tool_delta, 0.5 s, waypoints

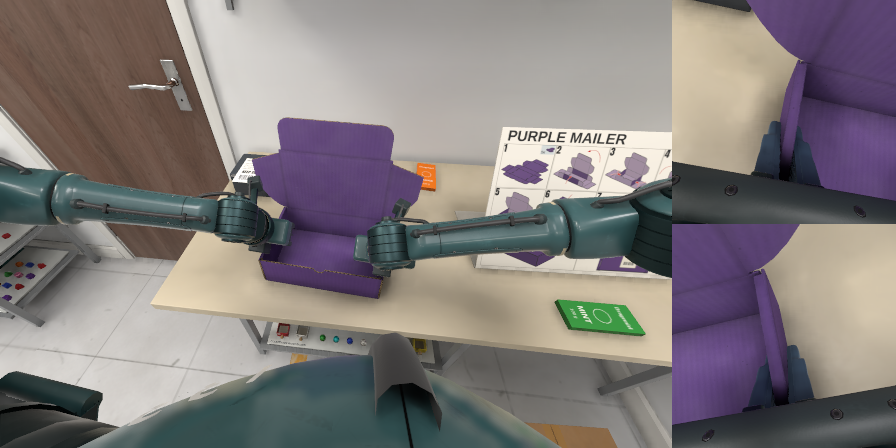R 102 477 364, 11 83 54, 98 0 -19, 9. L -134 462 412, 11 82 57, 98 0 -19, 9. Base. Head 11 46. Camera 505, 0 72 70, 100 0 0

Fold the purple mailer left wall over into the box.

R494499508500500500491 L484499523501498501498 B500500500 E500499
